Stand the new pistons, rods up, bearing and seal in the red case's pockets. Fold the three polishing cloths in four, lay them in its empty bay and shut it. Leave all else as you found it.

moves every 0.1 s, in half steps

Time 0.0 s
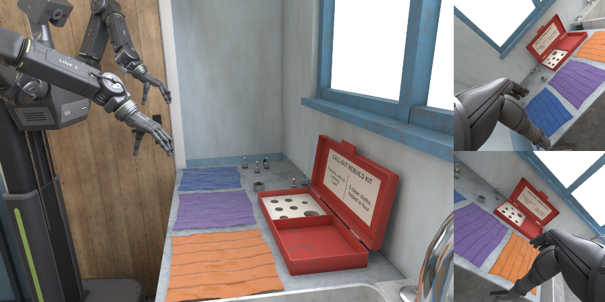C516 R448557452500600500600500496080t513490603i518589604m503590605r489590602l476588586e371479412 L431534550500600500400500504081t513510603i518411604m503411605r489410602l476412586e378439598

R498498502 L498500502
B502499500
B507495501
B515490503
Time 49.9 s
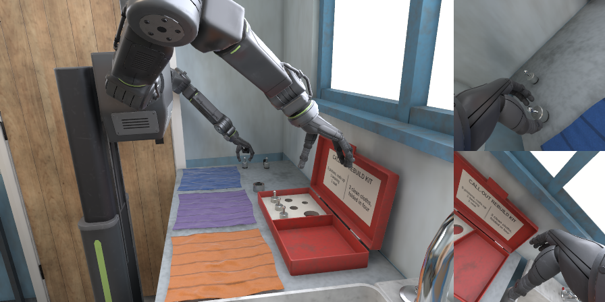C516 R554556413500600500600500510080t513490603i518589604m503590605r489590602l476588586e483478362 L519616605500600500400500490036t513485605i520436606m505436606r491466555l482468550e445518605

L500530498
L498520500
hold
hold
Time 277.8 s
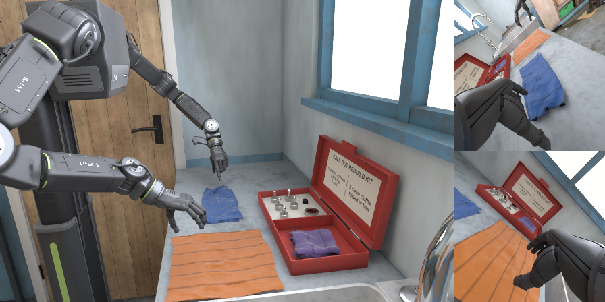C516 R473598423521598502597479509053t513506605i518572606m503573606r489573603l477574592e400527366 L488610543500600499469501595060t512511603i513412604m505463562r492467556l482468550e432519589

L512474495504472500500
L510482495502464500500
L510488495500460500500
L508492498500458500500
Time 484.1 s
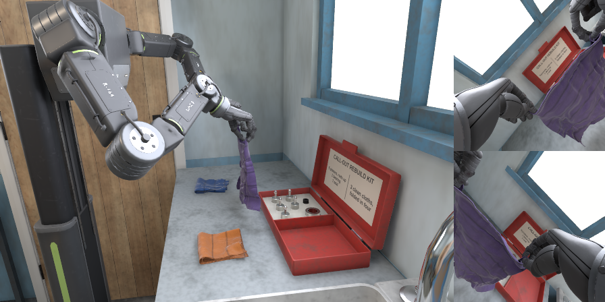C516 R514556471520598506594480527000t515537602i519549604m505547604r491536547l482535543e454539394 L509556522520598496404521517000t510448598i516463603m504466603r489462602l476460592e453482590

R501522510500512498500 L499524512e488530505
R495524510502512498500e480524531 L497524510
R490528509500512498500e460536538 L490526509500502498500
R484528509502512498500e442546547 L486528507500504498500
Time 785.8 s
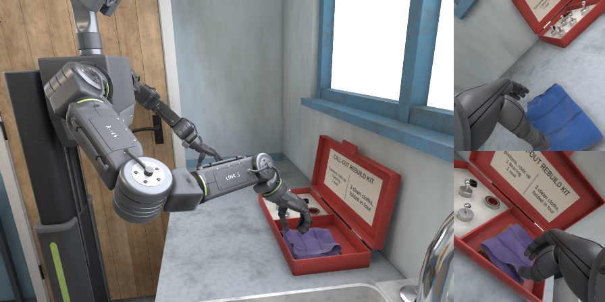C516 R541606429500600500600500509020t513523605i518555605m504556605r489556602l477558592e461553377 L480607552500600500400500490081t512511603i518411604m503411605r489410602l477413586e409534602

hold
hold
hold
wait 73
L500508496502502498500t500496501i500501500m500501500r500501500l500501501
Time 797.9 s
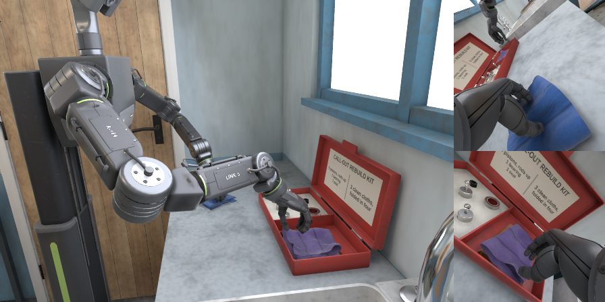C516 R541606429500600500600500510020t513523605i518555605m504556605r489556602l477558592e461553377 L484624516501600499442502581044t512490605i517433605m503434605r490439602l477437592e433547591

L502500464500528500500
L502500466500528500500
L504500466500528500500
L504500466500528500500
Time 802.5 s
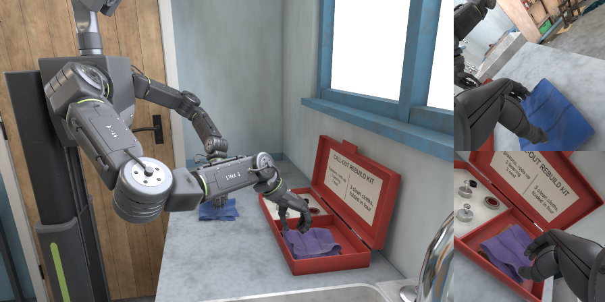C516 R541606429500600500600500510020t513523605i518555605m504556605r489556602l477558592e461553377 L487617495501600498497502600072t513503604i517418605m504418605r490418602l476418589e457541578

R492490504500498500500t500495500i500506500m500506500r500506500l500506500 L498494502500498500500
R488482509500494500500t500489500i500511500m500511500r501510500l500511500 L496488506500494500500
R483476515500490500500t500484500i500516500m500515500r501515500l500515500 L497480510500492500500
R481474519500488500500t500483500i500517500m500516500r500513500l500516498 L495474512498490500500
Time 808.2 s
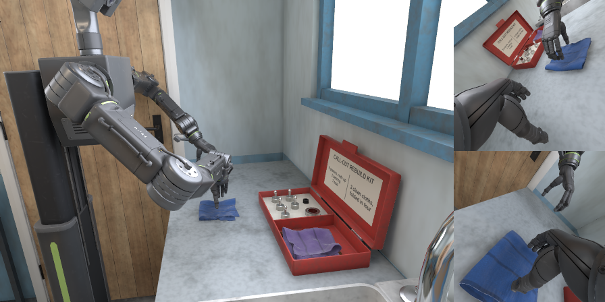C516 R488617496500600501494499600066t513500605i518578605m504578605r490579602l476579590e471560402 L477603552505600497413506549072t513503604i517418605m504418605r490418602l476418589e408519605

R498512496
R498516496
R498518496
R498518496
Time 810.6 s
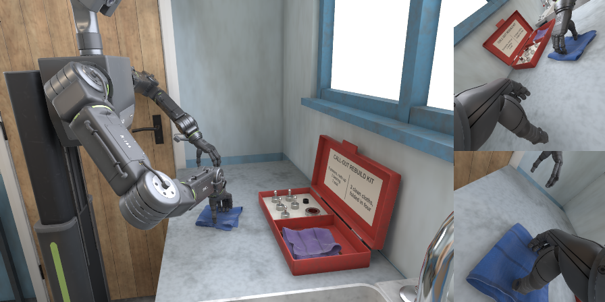C516 R489624481500600501527499596065t513501604i518578605m504578605r490579602l476579590e460564390 L477603552505600497413506549072t513503604i517418605m504418605r490418602l476418589e408519605

R506500458500528500500t500499500
R504500458500528500500t500499500
R504500458500528498500
R504500458500528498500
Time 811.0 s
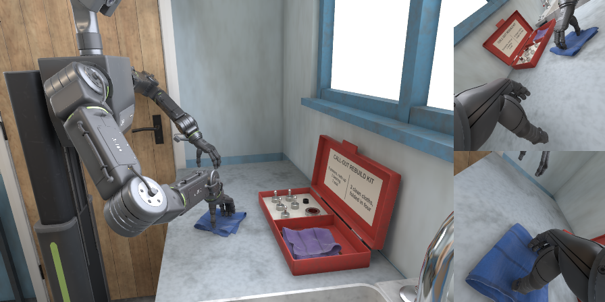C516 R490624475500600501541499591065t513500604i518578605m504578605r490579602l476579590e454565385 L477603552505600497413506549072t513503604i517418605m504418605r490418602l476418589e408519605

R504500458500528500500
R506500458500528500500
R506500458500528500500t500499501
R504500458500528500500
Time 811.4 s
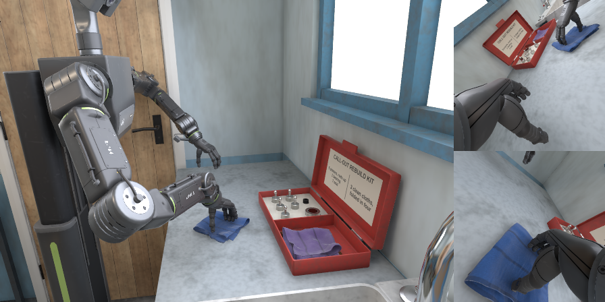C516 R491624467500600501557499582066t513500605i518578605m504578605r490579602l476579590e449565381 L477603552505600497413506549072t513503604i517418605m504418605r490418602l476418589e408519605

R504500460500530500500
R504502460500530498500
R504502458500528498500t500502500i500498500m500499500r500496500l501497501
R506500458500528498500t500509501i500495501m500497500r500494500l501495502
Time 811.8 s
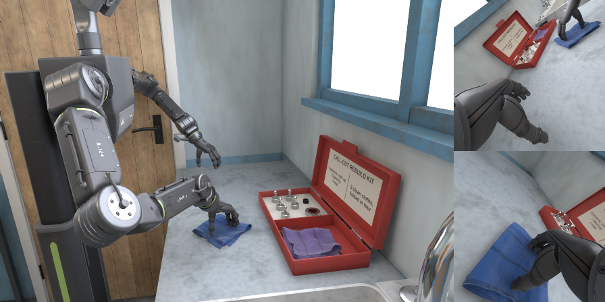C516 R492624460501600501571499571063t513501605i518577605m504578605r490577602l477578591e443565377 L477603552505600497413506549072t513503604i517418605m504418605r490418602l476418589e408519605

R506500458500528500500t500514501i500492501m500495500
R506502458500528500500t500512500i500494500r500497500
R506502458500528500500t499505500i500497500m500498500r500498500l500498500e479496483
R506502458500528498500t498487498i500508499m500505500r500506500l499505498e479496485
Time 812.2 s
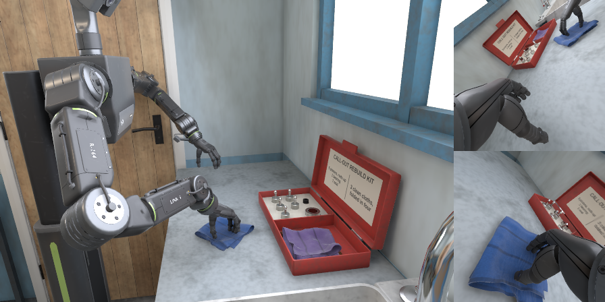C516 R493623453501600501582499558047t515513606i518571606m504574605r490573603l477573592e439565375 L477603552505600497413506549072t513503604i517418605m504418605r490418602l476418589e408519605

R504502458500528498500t497483498m500505500
R504502458500528498500t497483497l500504499
R504502458500528500500t498489498
R504500458500530500500l500501500
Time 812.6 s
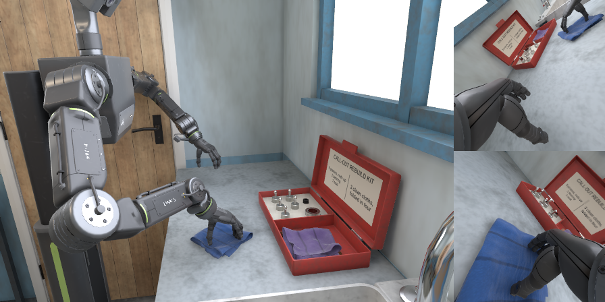C516 R494624446501600501590499543071t512494603i518579605m504578605r490579603l477579590e435564372 L477603552505600497413506549072t513503604i517418605m504418605r490418602l476418589e408519605

R504500460500530500500t500498499
R506500460500528500500t500501500
R506500460500528498500t500502500m499501500
R506500458500528498500t500505501
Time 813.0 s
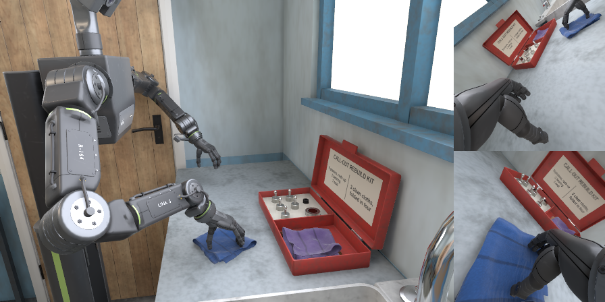C516 R495624439501600501596499527071t512495603i518579605m503579605r490579602l476580590e432564371 L477603552505600497413506549072t513503604i517418605m504418605r490418602l476418589e408519605

R504500458500528500500t501505501
R504500458500528500500t501505501
R504500460498528500500
R504500464498526500500t500503501m500499500
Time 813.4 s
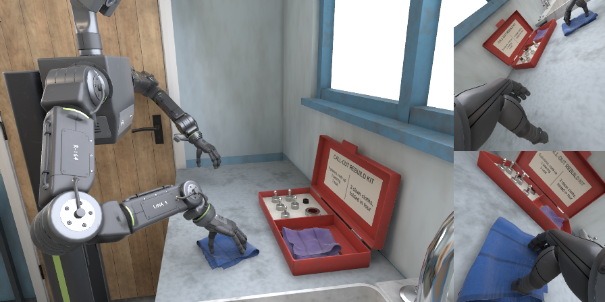C516 R496624433501600500599499511066t513500604i518579605m503579605r490579602l476580590e429564370 L477603552505600497413506549072t513503604i517418605m504418605r490418602l476418589e408519605

R502500468500522500500
R503500478500514498500
hold
Rt499501500
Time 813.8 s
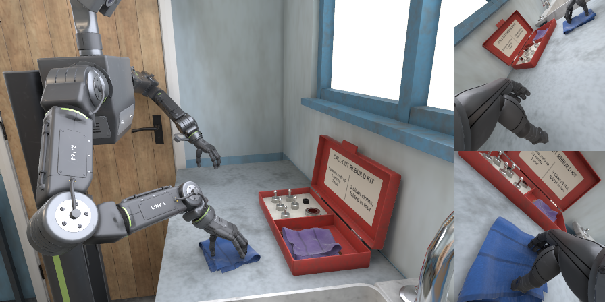C516 R497624429502600500600498503065t513501605i518579605m503579605r490579602l476580590e427564369 L477603552505600497413506549072t513503604i517418605m504418605r490418602l476418589e408519605

hold
R498502498500500500500
Rt498501500
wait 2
R498502500500500500500
R498502500500500502500m501500500
R498502498500504502500
R498502496500508502500
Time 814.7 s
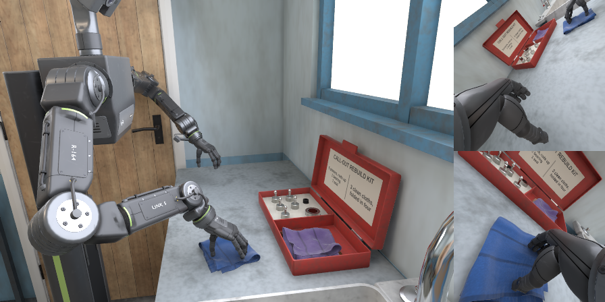C516 R497624429500600500600500502065t512501605i518579605m504579605r490579602l476580590e427564370 L477603552505600497413506549072t513503604i517418605m504418605r490418602l476418589e408519605

R498502494500512500500t499500499
R498502494500516500500
R498500494500518500500
R498500492500520500500t499500500m499499500
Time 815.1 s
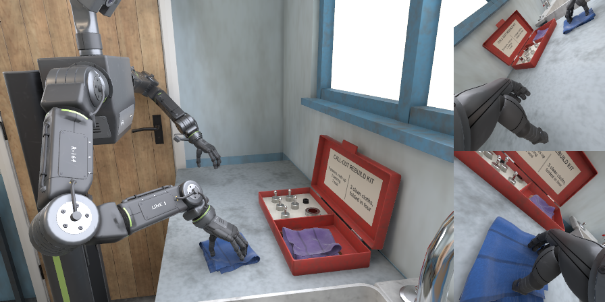C516 R497624429500600500600500494065t512500604i518579605m504579605r490579602l476580590e426566371 L477603552505600497413506549072t513503604i517418605m504418605r490418602l476418589e408519605

R498500492500520500500
R498500494500520500500e499510510
R498500494500520500500t501500500
R498500494500518500500t501500501
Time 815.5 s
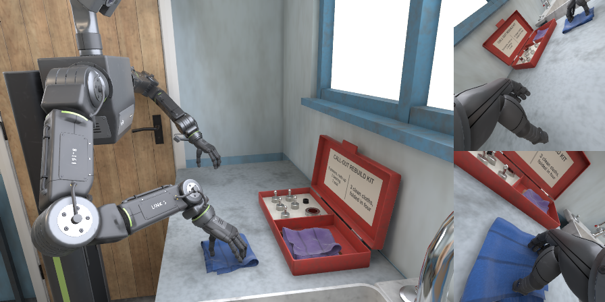C516 R496624428500600500598500482065t511500604i518579605m503579605r490579602l476580590e426567373 L477603552505600497413506549072t513503604i517418605m504418605r490418602l476418589e408519605

R498500494500516500500
R498502494500514500500m500500501
Rt501500500
hold
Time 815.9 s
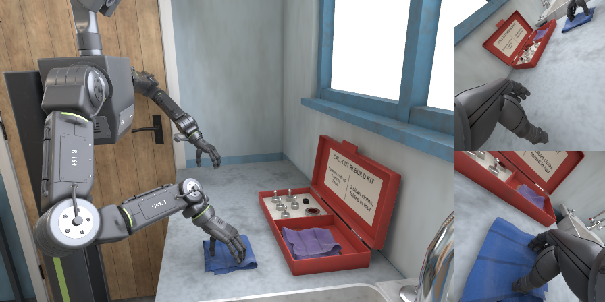C516 R496624427500600500596500474066t512500605i518579605m504579606r490579602l476580590e425569374 L477603552505600497413506549072t513503604i517418605m504418605r490418602l476418589e408519605

Rt502500500m499500500
hold
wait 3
R498494498500498500500
R498488498
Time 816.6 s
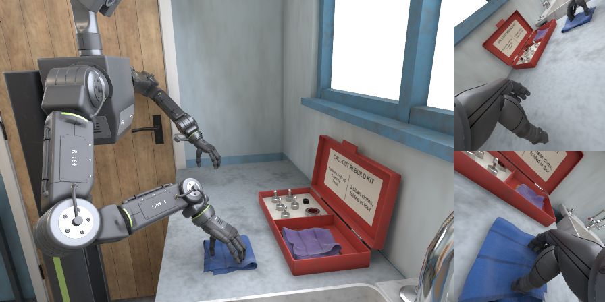C516 R496623427500600500596500474066t513500605i518579605m503579605r490579602l476580590e425569374 L477603552505600497413506549072t513503604i517418605m504418605r490418602l476418589e408519605

R498482500500496498500
R498478500500496498500t500502500i500497500m500497500r500498500l500498501
R500478500500496498500t499508500i500494500m501492500r500493500l500496502
R502480500500494500500t499510500m501495500r500491500l501496502
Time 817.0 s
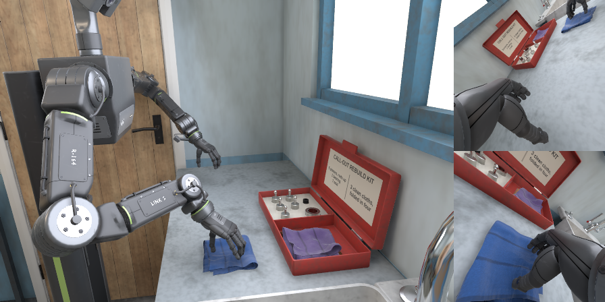C516 R496620427501600500597499476057t513504605i518574605m503573605r490574603l476577591e425568373 L477603552505600497413506549072t513503604i517418605m504418605r490418602l476418589e408519605

R510482503500488502500t499504500i500494500m500495500r500496500l501496501
R518484505500482504500t500503500i500495500m500496500r500496500l500495500
R524486509500478506500t500502500i500498500m500499500l500497500
R528488509500478506500t501509499i500496500m500498499l499499499
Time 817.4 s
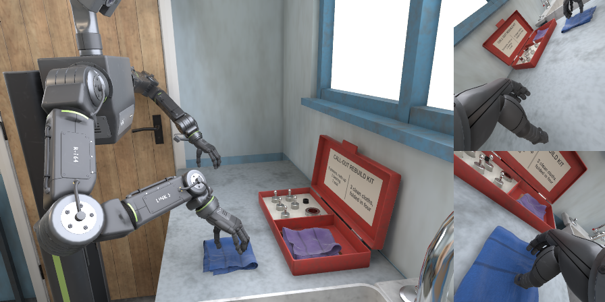C516 R500617428498600500599502486048t513509605i518570605m503570605r490569603l478569593e428566372 L477603552505600497413506549072t513503604i517418605m504418605r490418602l476418589e408519605

R529490511500478506500t500499500i500499500m500499500l499501499
R528492509500478506500t500504500i500496500m500497500l499502498
R526496509502480504500t500497500i500501500m500499500l499503499
R524498507502482504500
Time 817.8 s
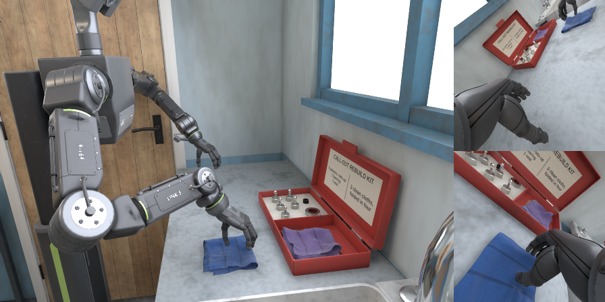C516 R505616430495600500600505498043t513511605i518567605m503568605r490569603l477570593e434565372 L477603552505600497413506549072t513503604i517418605m504418605r490418602l476418589e408519605

R520502505500484504500t500498500m500501500l500501499
R518504505500486504500l500501499
R516508505500488504500l500501499
R516510505500490502500
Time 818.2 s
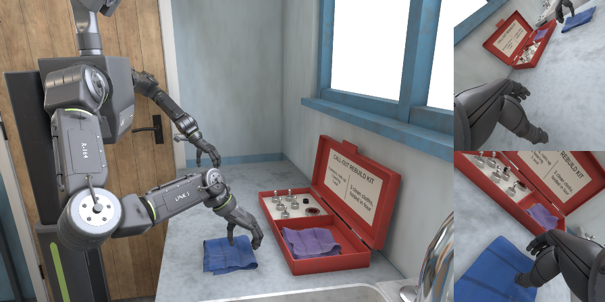C516 R508617430492600499600508506046t513510605i518569605m503569605r490569603l477571592e437564373 L477603552505600497413506549072t513503604i517418605m504418605r490418602l476418589e408519605

R512512503500492502500
R508512504
R504512500
R500512500
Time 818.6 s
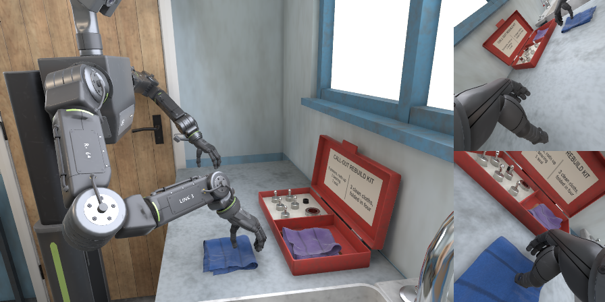C516 R510620431492600499599508509046t513510605i518569605m503569605r490569603l477571591e438565374 L477603552505600497413506549072t513503604i517418605m504418605r490418602l476418589e408519605

R498512498
R498512498
hold
hold
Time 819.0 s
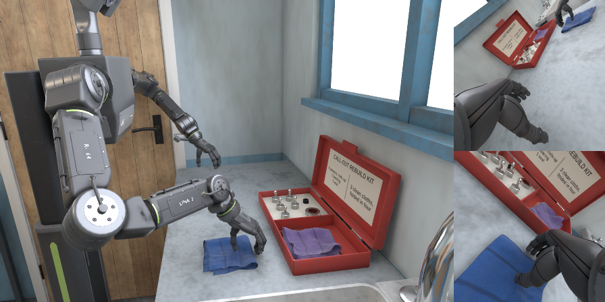C516 R510622431492600499599508509046t513510605i518569605m503569605r490569603l477571591e438565374 L477603552505600497413506549072t513503604i517418605m504418605r490418602l476418589e408519605

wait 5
R498502500
R498504500
R500506500500498500500
R500506500
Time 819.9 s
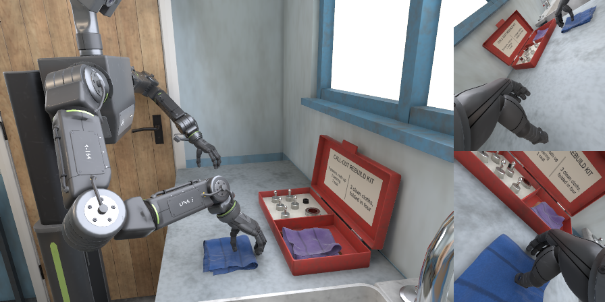C516 R510622431492600499599508509046t513510605i518569605m503569605r490569603l477571591e438566375 L477603552505600497413506549072t513503604i517418605m504418605r490418602l476418589e408519605

R500506500
hold
R498506500
R498506502
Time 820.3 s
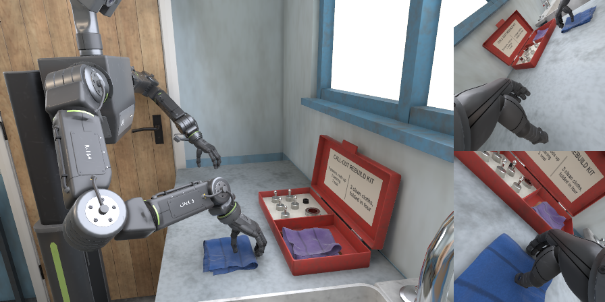C516 R510623431492600499599508510046t513510605i518569605m503569605r490569603l477571591e438566375 L477603552505600497413506549072t513503604i517418605m504418605r490418602l476418589e408519605

hold
hold
R500500498
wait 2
R496500498t500503500i500499500m500499500r500498500l500497500
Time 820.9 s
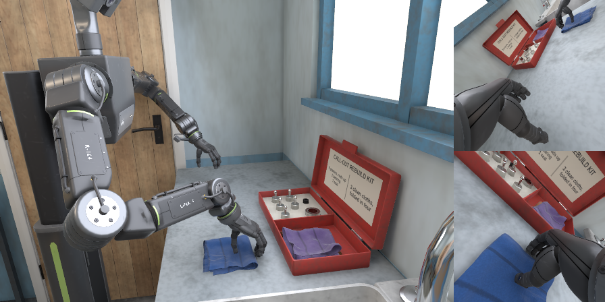C516 R510624431492600499599508510045t513510605i518568605m503569605r490569603l477571591e438566375 L477603552505600497413506549072t513503604i517418605m504418605r490418602l476418589e408519605

R494500498t500510499i500495500m500497500r500496500l500495500
R492500498t501518497i500490499m500495499
R492500498t501519496i500489499m500494499r500495500l500496500
R492500498t502520495i500487498m500492499r500493500l500493500
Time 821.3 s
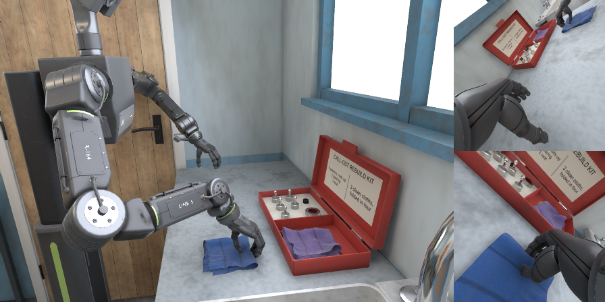C516 R509624431492600499599508510022t514526602i518559604m503564604r490564603l477566591e438566375 L477603552505600497413506549072t513503604i517418605m504418605r490418602l476418589e408519605

R492500498t501514496i500490498m500492499r500492500l500492500
R492500498t501510497i500491498m500492499r500493500l500493500
R492500498t500503499i500495499r500494500l500494500
R492500498t499501500m500496500r500495500l500495500
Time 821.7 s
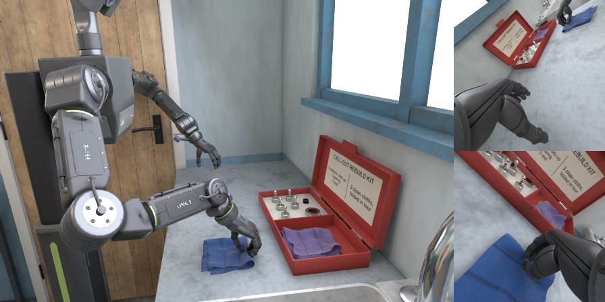C516 R508624431492600499599508510005t514536600i518552604m503555604r490555603l476556591e437566375 L477603552505600497413506549072t513503604i517418605m504418605r490418602l476418589e408519605

R492500498t500502500m500497500r500496499
R492500498t500505499i499494499m500497500r500497499l501497500e502494494
R492500498t500508497i499493498m500496499r500497500
R492500498t501513495i499490497m500494499l500498500
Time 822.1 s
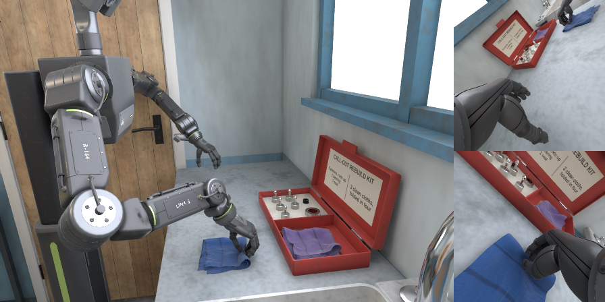C516 R507624431492600499599508510004t514536601i517552604m503553604r490551602l477552591e437565374 L477603552505600497413506549072t513503604i517418605m504418605r490418602l476418589e408519605

R492500496t501512495i500490497r500497500l500498500
Rt501510496
Rt500506498i500492498r500497500l500498500
R498500498t500502500i500494499m500498500l500498500
Rt500501500i500495499m500499500l500499500
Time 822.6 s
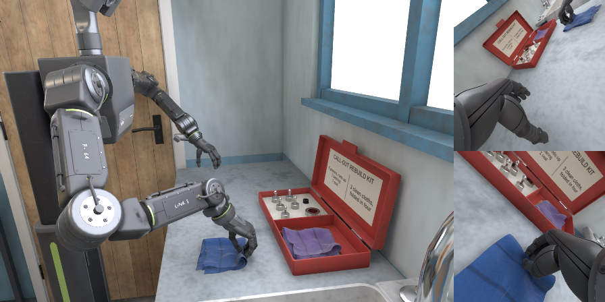C516 R506624431492600499599508510002t514536602i518551605m503551605r490548603l477549591e436565373 L477603552505600497413506549072t513503604i517418605m504418605r490418602l476418589e408519605

R496500498t499497501i500497499m501500500r500501500l500502500
Rt499492503i500502501m500496501r500494499l500496500
R494500498
R494500498i500502500m500496500l500495500
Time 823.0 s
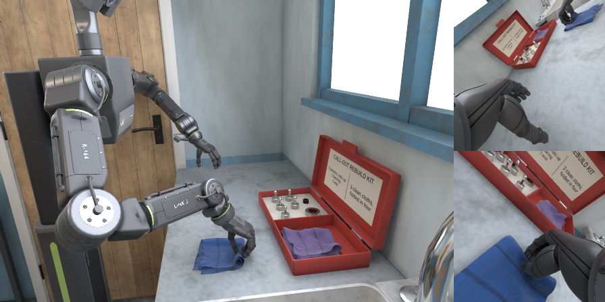C516 R506624431492600499599508510007t513530604i518552606m503547606r490543602l477546592e436565373 L477603552505600497413506549072t513503604i517418605m504418605r490418602l476418589e408519605

R492500498m500494500r500495500l500495500
Rr500496500l500495500
Rm500494500l501496500
Rt500502500m500497499r500502500l501499500
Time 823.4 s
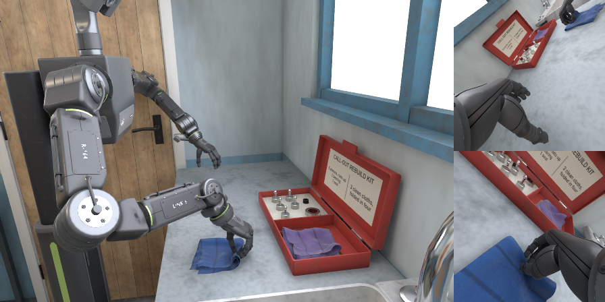C516 R505624431492600499599508510007t513528605i518553605m503542606r490539602l477541592e436565373 L477603552505600497413506549072t513503604i517418605m504418605r490418602l476418589e408519605

Rt501512497i500495499m500497498l500503500
Rt502522491i500490497m501494496l500503500
Rt503527487i499487495m501492495
hold
Rm501490495r500499500l500499500
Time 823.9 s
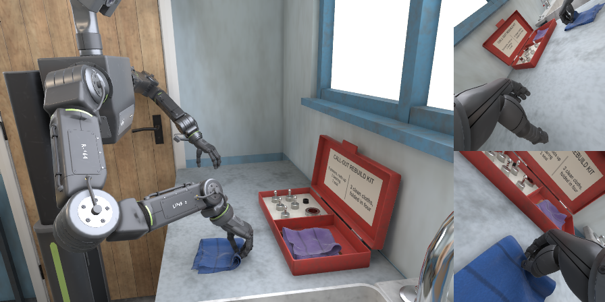C516 R505624431492600499599508510000t513534603i517549604m503544606r490542602l477544592e436565373 L477603552505600497413506549072t513503604i517418605m504418605r490418602l476418589e408519605

hold
hold
Rt502523489
hold
R500498500500500502500
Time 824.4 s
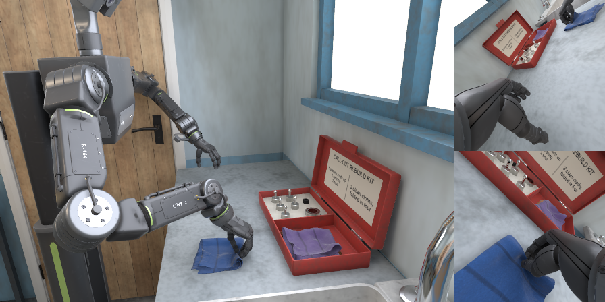C516 R505624431492600499599508510000t514534603i517549604m505544607r490541602l477542592e436565373 L477603552505600497413506549072t513503604i517418605m504418605r490418602l476418589e408519605

R504494500500498504500
R508492500500496506500
R510490499500494506500
R510490499500494506500
